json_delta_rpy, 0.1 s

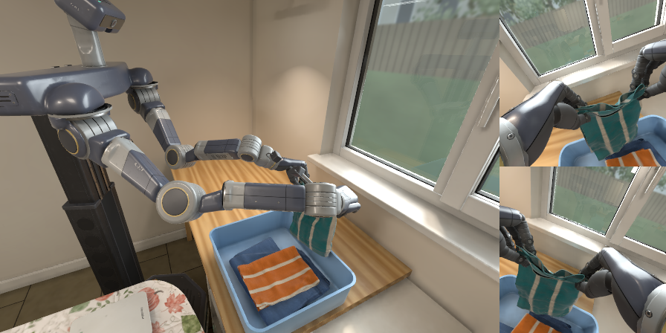R 730 -254 1108, 10 45 -89, 87 39 29, 0, tips 15 36 125, 20 51 126, 4 51 126, -12 47 122, -28 88 110. L 678 -137 1109, 40 -24 -89, -88 -39 -29, 1, tips 15 -36 126, 23 -51 126, 3 -53 127, -12 -47 122, -28 -49 109. Base. Camera 439 -789 1542, 7 88 -46, 100 -8 0

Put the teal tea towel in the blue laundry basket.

{"right": {"position": {"x": 1.6, "y": 1.7, "z": -6.2}}, "left": {"position": {"x": 1.6, "y": 1.3, "z": -5.9}, "grip": 0.00}}
